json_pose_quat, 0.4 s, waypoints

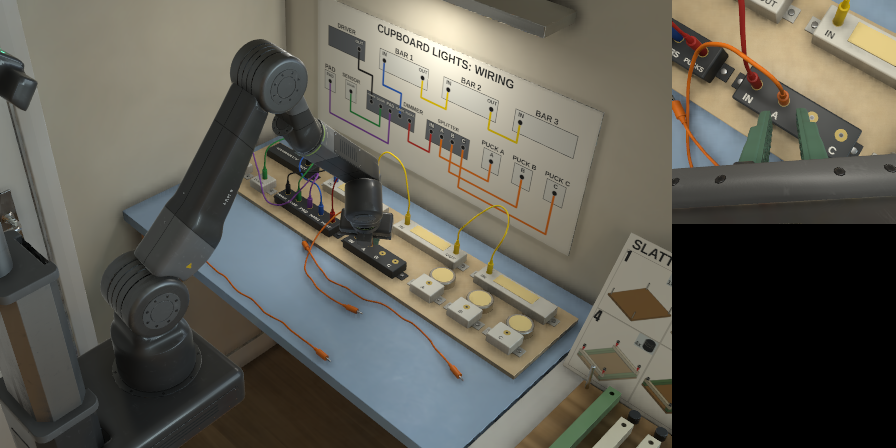R 622 -30 81, 45 30 -84, 56 -83 1, 24. Camera -469 -955 1233, 57 54 -61, 69 -72 1
{"arm": {"position": [0.622, -0.030, 0.081], "rotation": [0.080, -0.916, -0.284, -0.271], "gripper": 0.024}}

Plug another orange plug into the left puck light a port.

{"arm": {"position": [0.560, -0.065, 0.087], "rotation": [0.040, -0.899, -0.427, -0.090]}}
